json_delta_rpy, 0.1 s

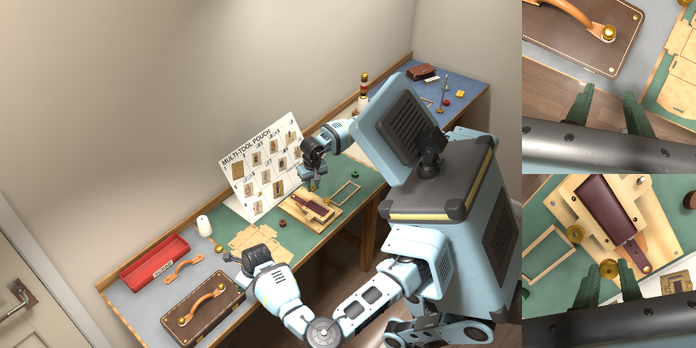R 562 -71 905, 1 0 -100, 58 81 1, 25. L 531 453 931, 35 1 -94, 0 -100 0, 41. Base. Camera -91 1047 2213, 46 -57 -68, -83 -55 -11

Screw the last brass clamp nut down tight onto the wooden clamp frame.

{"right": {"position": {"x": -3.1, "y": 12.1, "z": 0.3}, "rotation": {"roll": 0.1, "pitch": -0.1, "yaw": 10.2}, "grip": 0.18}}
